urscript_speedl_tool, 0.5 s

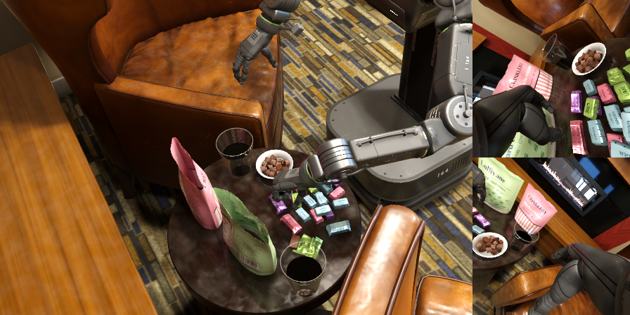R -80 923 1056, 0 100 0, -88 0 -47, 81, tips 13 -10 103, 18 89 104, 3 90 105, -11 90 102, -24 88 86. L -34 1035 726, -19 96 -19, 89 8 -45, 18, tips 12 -18 105, 12 -61 106, 5 -37 62, -8 -34 55, -18 -33 49. Camera 1702, -11 76 64, 99 15 0

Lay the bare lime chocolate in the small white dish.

speedl(in_tool([0.000, 0.000, 0.000, 0.00, 0.00, 0.00]), a=5) # right
rq_move(0) # right
set_thumb([0.000, 0.000, 0.000]) # right
set_index([0.000, 0.000, 0.000]) # right
set_middle([0.000, 0.000, 0.000]) # right
set_ring([0.000, 0.000, 0.000]) # right
set_little([0.000, 0.000, 0.000]) # right
speedl(in_tool([-0.074, 0.058, 0.043, -0.16, -0.13, -0.12]), a=5) # left
rq_move(194) # left
set_thumb([0.000, 0.000, 0.000]) # left
set_index([0.000, 0.000, 0.000]) # left
set_middle([0.000, 0.000, 0.000]) # left
set_ring([0.000, 0.000, 0.000]) # left
set_little([-0.001, 0.001, 0.002]) # left
